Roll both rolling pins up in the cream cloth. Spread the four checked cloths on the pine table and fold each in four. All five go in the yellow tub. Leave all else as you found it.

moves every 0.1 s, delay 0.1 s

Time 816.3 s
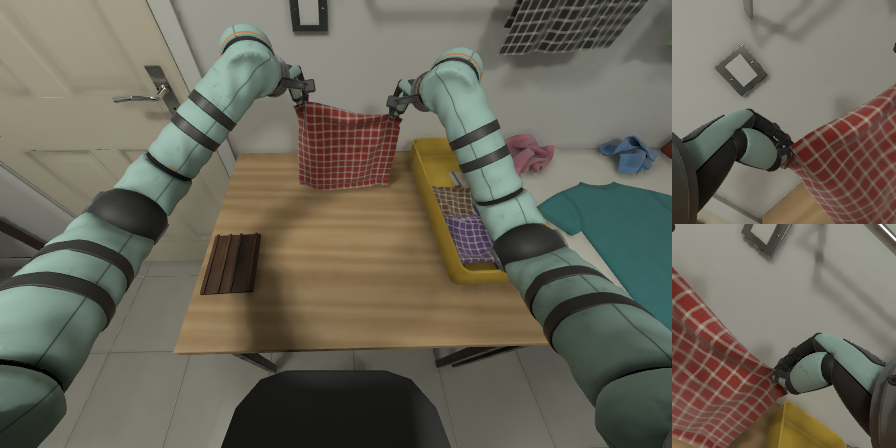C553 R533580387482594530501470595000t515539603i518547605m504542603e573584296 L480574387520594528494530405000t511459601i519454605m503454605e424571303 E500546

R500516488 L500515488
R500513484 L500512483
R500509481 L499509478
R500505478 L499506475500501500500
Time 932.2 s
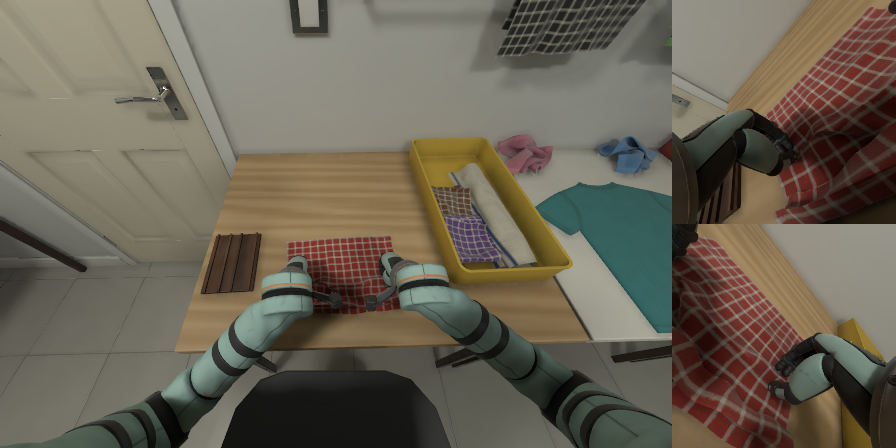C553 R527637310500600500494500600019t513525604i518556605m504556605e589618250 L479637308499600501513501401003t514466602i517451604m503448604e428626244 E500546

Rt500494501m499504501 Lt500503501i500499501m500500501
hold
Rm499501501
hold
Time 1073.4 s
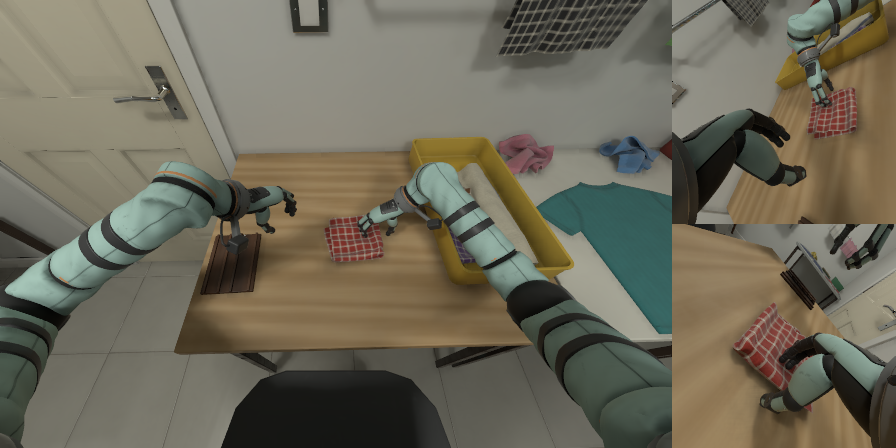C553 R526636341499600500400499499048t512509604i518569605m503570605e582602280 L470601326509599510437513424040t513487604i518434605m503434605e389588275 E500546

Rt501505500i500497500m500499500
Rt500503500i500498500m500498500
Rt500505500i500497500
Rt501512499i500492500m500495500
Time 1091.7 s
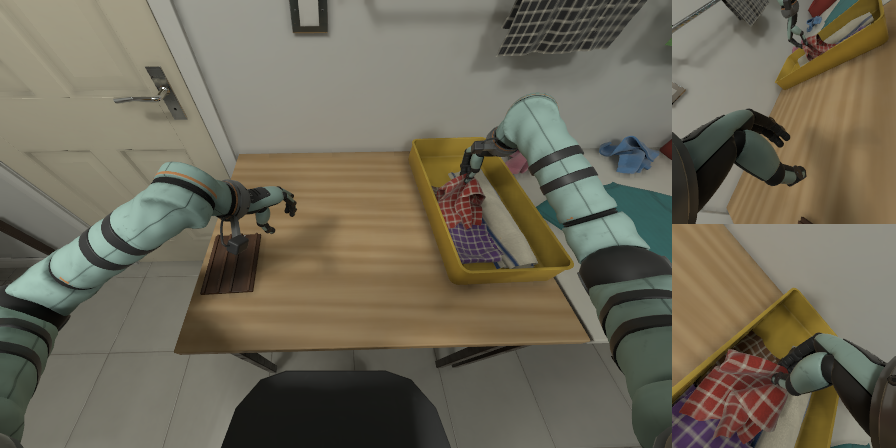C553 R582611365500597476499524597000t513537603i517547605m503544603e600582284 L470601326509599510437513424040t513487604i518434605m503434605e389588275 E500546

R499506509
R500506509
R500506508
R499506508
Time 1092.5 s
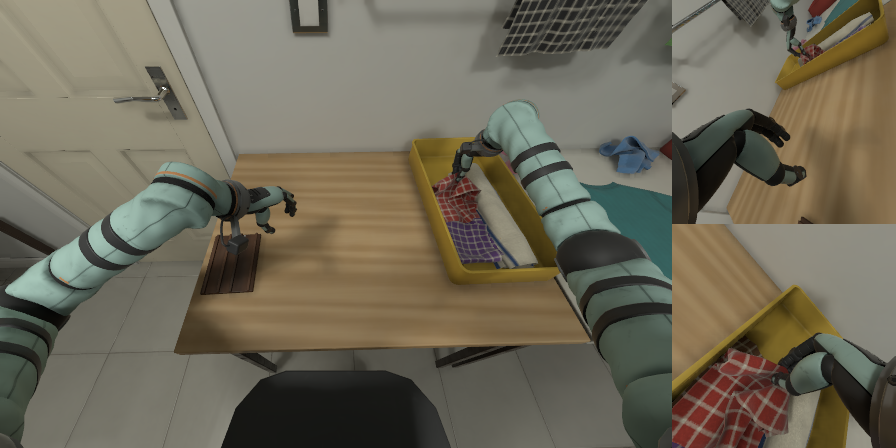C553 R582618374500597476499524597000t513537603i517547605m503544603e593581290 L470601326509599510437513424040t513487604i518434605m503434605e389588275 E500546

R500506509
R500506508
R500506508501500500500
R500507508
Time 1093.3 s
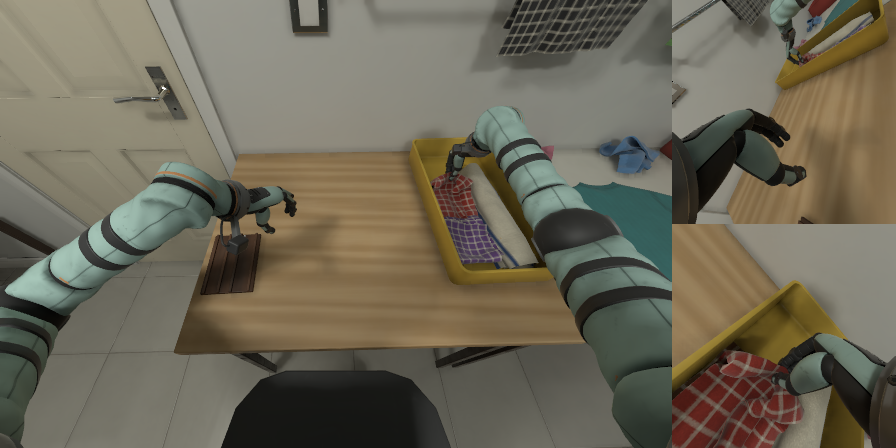C553 R583625382500597476499524597000t513537603i517547605m503544603e584576296 L470601326509599510437513424040t513487604i518434605m503434605e389588275 E500546

R500498499
hold
hold
R499499500503500500500m501493496
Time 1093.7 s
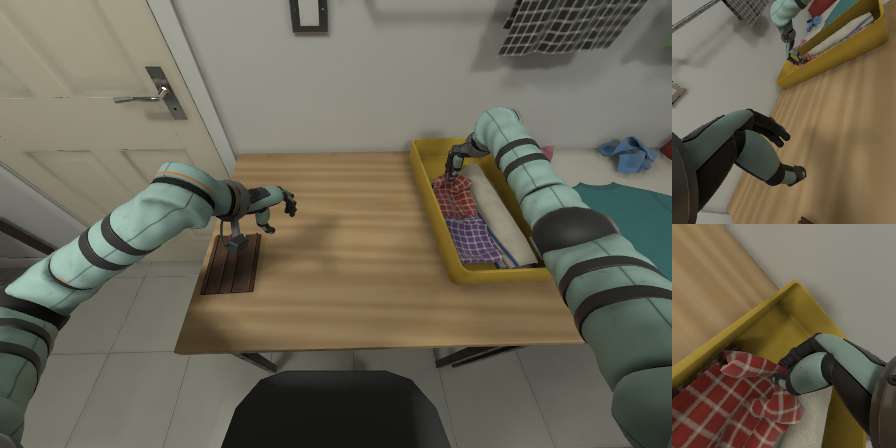C553 R583625383500597477498523597000t513537603i517547605m503544603e584576297 L470601326509599510437513424040t513487604i518434605m503434605e389588275 E500546

R498500502504500500500t503521489i499483492m500496498
R498500502504500500500t500504498i500495498m500502501
R499499502505501500500t499494501i500501500m499505502
R500499501505501500500t498488501i499507500m500510502
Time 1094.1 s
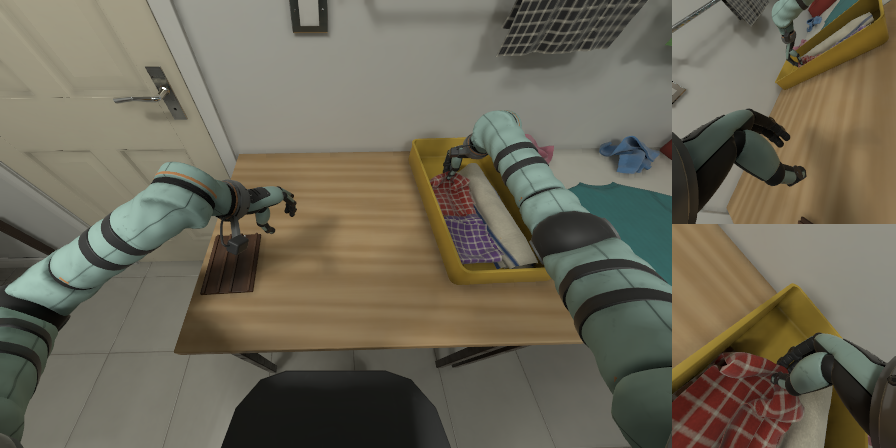C553 R582626384500598482498518598000t514537603i519547605m504545604e584577296 L470601326509599510437513424040t513487604i518434605m503434605e389588275 E500546

R500499501505500500500t499491501i499504500m500505501
R499499502505500500500t500489501i500508500m500507500
R499499502505500500500t500497500i500503500m500502500
R500499502504500500500t500493500i500507500m500507500
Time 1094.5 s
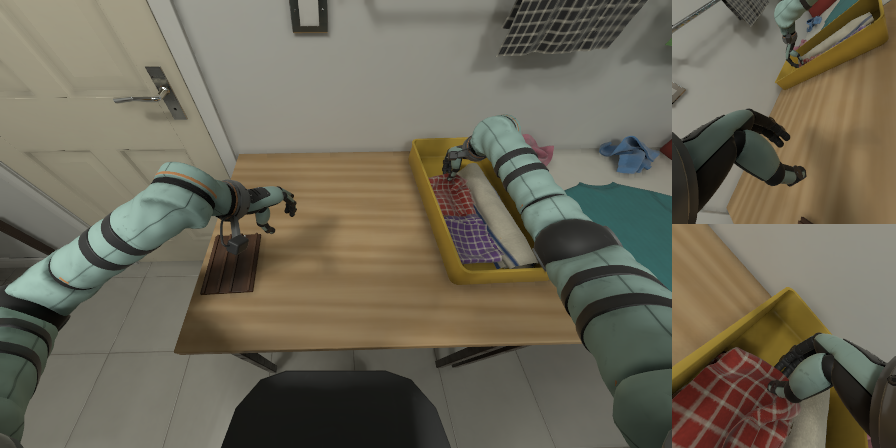C553 R582626386500600490499510599016t513525604i518553605m503553605e586580294 L470601326509599510437513424040t513487604i518434605m503434605e389588275 E500546

R500499502504500500500t500498500i500502500m500502500
R499499502505500500500t500493500i500506500m500507500
R500498502505500500500t500498500i500502500m500502500
R500498502505500500500t500493500i500507500m500507500
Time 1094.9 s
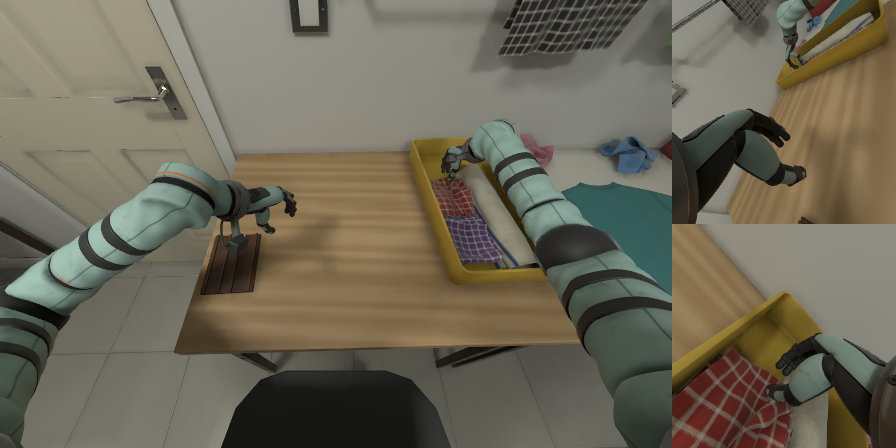C553 R582626388500600497499503600026t512520604i518558605m503559605e587581293 L470601326509599510437513424040t513487604i518434605m503434605e389588275 E500546

R500499502505500500500t500498500i500502500m500502500
R499500503505500500500t500493500i500507500m500507500
R499501505506500501500t500498500i500502500m500502500
R500502506507500500500t500495500i500505500m500505500
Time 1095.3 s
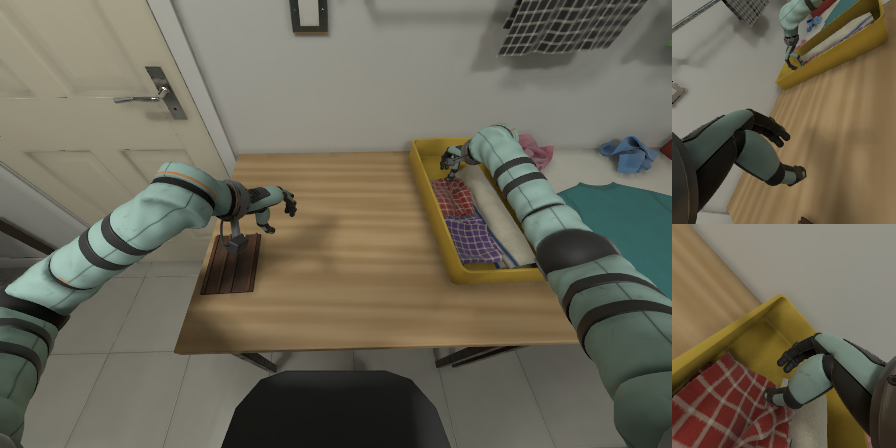C553 R582627390500600504499496600036t512515604i518564605m503564605e588583292 L470601326509599510437513424040t513487604i518434605m503434605e389588275 E500546

R500502506507500500500
R500502506505500500500
R499501506503500500500
R499498506502500500500
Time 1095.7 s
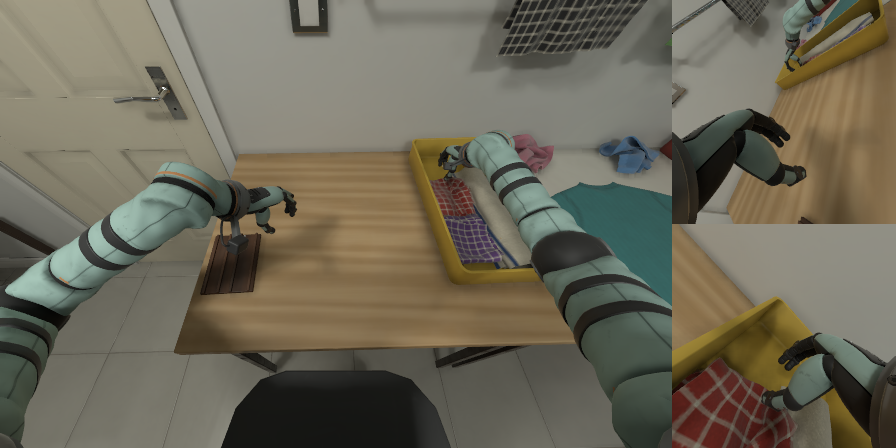C553 R582628394500599512499488599043t512512604i518567605m503568605e586584292 L470601326509599510437513424040t513487604i518434605m503434605e389588275 E500546

R499495505
R500490500499500500500
R500483495498500500500
R500476488497500500500
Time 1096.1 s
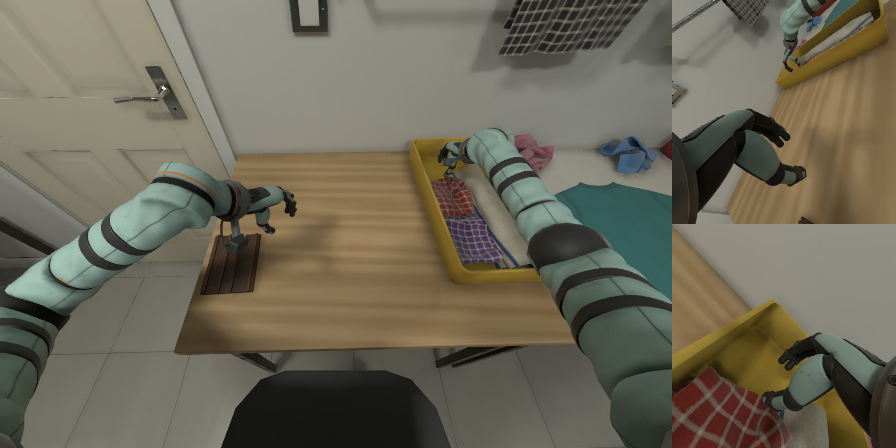C553 R582626396500599513499487599043t512512604i518567605m503568605e585582294 L470601326509599510437513424040t513487604i518434605m503434605e389588275 E500546

R500473484496500500500
R500482488
hold
hold
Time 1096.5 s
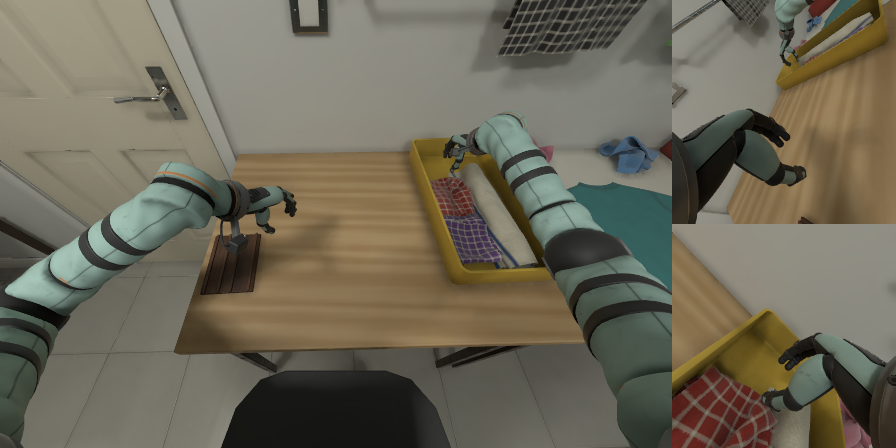C553 R582618391500600509499491600043t512512604i518567605m503568605e590582291 L470601326509599510437513424040t513487604i518434605m503434605e389588275 E500546

hold
hold
R500498498
R500498493
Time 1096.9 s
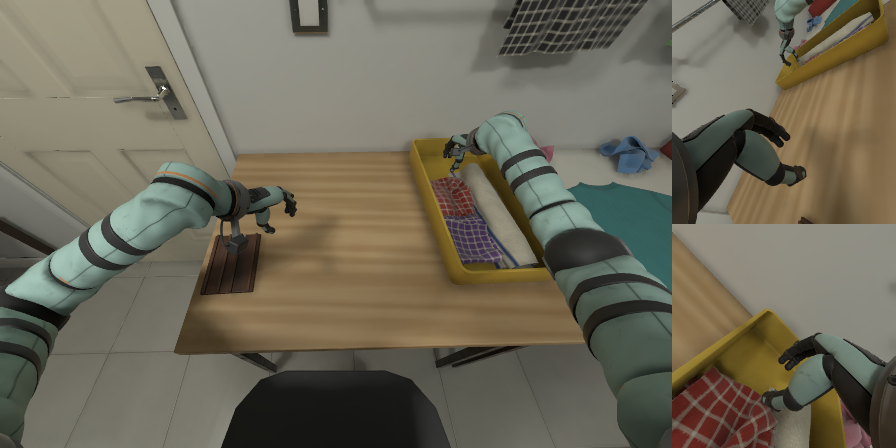C553 R582618391500600509499491600043t512512604i518567605m503568605e590582291 L470601326509599510437513424040t513487604i518434605m503434605e389588275 E500546

R501497486499500500500
R502497477497500500500
R502496469497500500500
R503496465496500500500
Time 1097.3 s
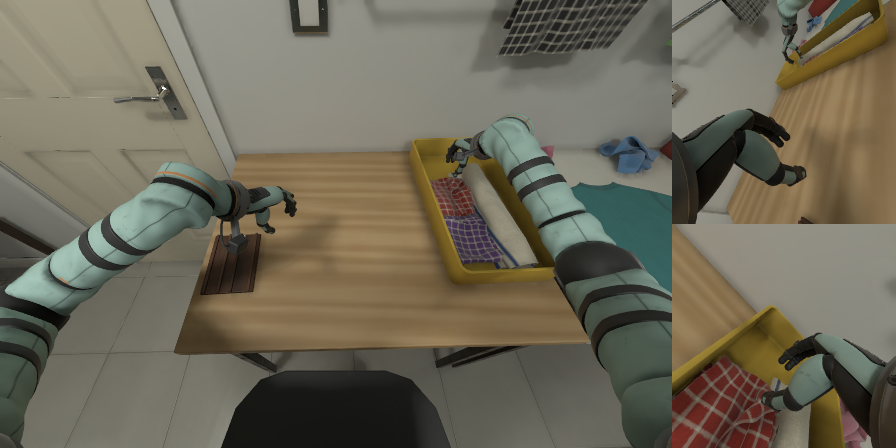C553 R582618384500600506499494600043t512512604i518567605m503568605e594585287 L470601326509599510437513424040t513487604i518434605m503434605e389588275 E500546

R503496463496500500500
R502496467496500500500
R502497475
R501498485498500501500
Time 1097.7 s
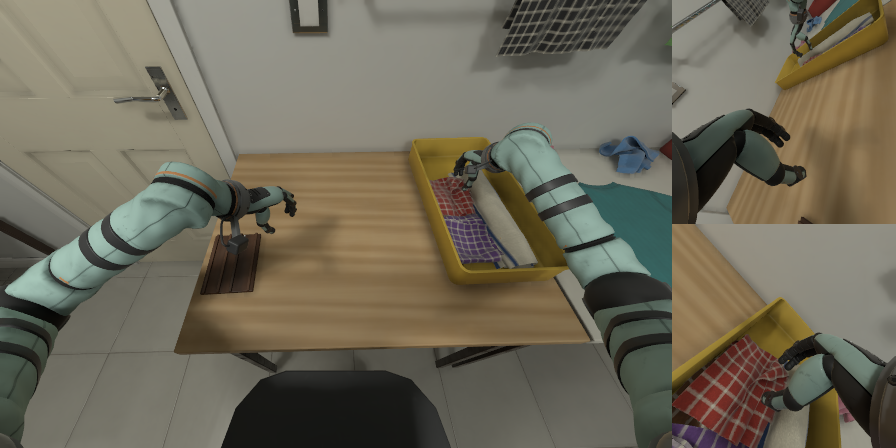C553 R583617370501600502499498600043t512512604i518567605m503568605e603589277 L470601326509599510437513424040t513487604i518434605m503434605e389588275 E500546

R500498493
hold
hold
R494500497496497497500i500499500m500499500
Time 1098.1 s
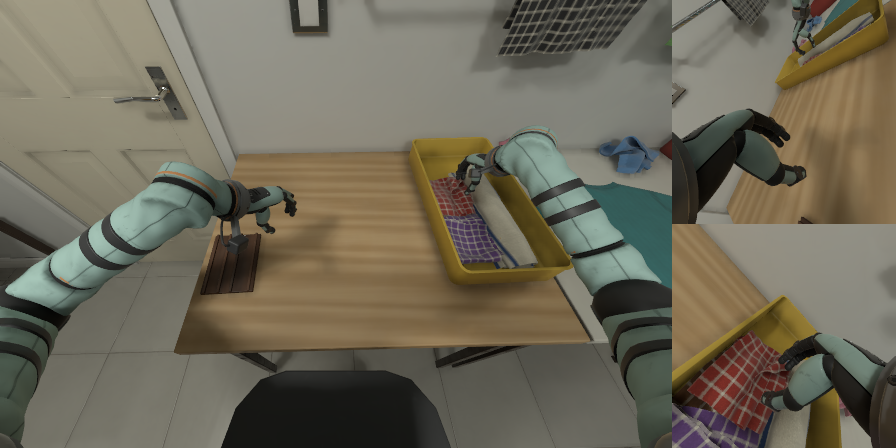C553 R584617367500600500499500600043t512512604i518567605m503568605e605589274 L470601326509599510437513424040t513487604i518434605m503434605e389588275 E500546

R487502494492495494500t501501500i500499500
R482505493490494492500t501506500i500497500m500498500
R481506492489493491500t500502500i500498500m500498500
R486508493491494492500t500504500i500497500
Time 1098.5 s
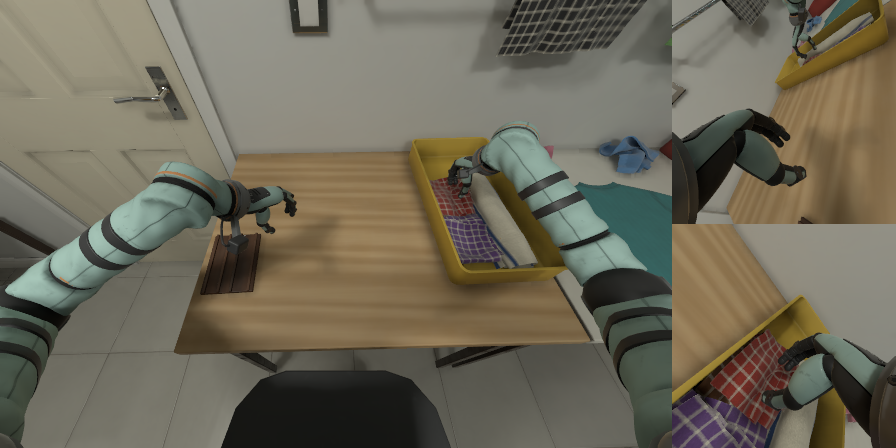C553 R578619364510599488492512599039t513514604i518566605m503567605e602588278 L470601326509599510437513424040t513487604i518434605m503434605e389588275 E500546

R491509494494496495500t500498500i500500501
R495512496i500501500
R499514497t500498500i500501500
R501511497
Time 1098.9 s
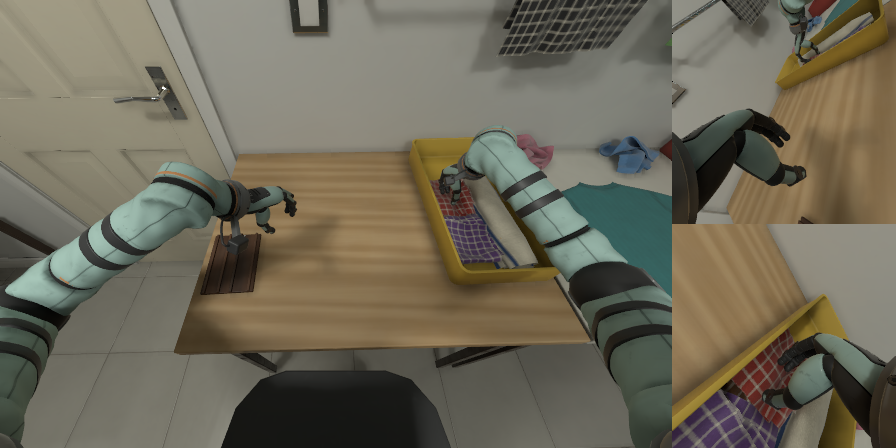C553 R575624362517597481488521597039t513514604i518565606m503566605e599588281 L470601326509599510437513424040t513487604i518434605m503434605e389588275 E500546

R503507497
R506504497
R509501496
R510500496
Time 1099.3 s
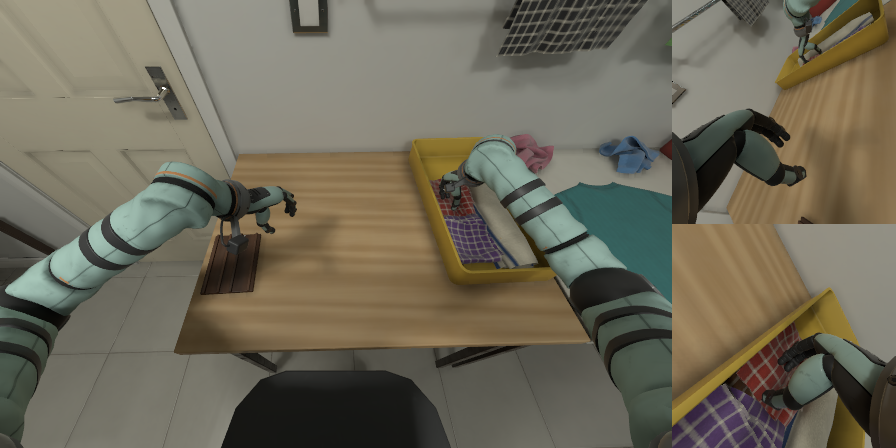C553 R577628361517597481488521597039t513513604i518565605m503565605e600590279 L470601326509599510437513424040t513487604i518434605m503434605e389588275 E500546

R510499496
R510499495
R509499495
R509498495
